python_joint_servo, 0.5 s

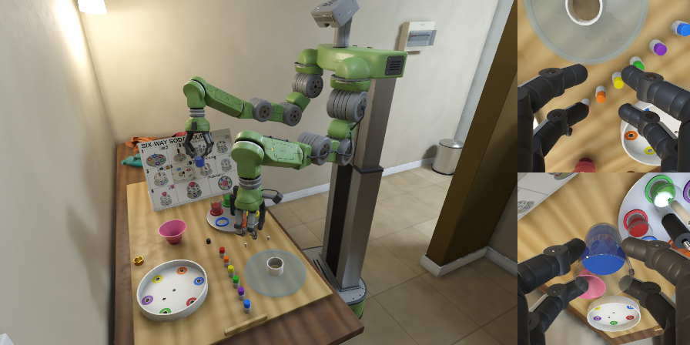R joints -21 43 51 26 130 147 -17, 625 49 260, 6 19 -98, -95 30 0, 27, tips 18 -21 146, 18 22 146, -18 21 146, -18 -22 145. L joints 34 14 83 16 62 -150 -96, 495 478 192, 0 0 -100, 55 84 0, 26, tips 19 21 146, 18 -21 146, -18 -21 146, -18 22 146. Torso joints 736. Base. Camera 608 1125 719, -18 -87 -46, -98 21 -1
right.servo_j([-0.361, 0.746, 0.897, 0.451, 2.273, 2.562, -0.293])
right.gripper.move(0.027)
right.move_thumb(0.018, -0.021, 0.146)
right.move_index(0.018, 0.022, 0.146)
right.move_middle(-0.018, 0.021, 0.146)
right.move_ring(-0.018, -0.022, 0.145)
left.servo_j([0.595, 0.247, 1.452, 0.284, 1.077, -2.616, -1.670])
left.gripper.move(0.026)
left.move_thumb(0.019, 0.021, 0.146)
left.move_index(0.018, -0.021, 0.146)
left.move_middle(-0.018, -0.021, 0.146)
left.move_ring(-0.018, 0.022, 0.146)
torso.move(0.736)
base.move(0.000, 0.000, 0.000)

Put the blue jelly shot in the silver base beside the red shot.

right.servo_j([-0.548, 0.715, 0.667, 0.642, 2.389, 2.365, 0.031])
right.gripper.move(0.012)
right.move_thumb(0.019, -0.015, 0.143)
right.move_index(0.019, 0.012, 0.143)
right.move_middle(-0.017, 0.012, 0.143)
right.move_ring(-0.017, -0.012, 0.142)
left.servo_j([0.594, 0.247, 1.452, 0.284, 1.077, -2.616, -1.669])
left.move_thumb(0.019, 0.022, 0.146)
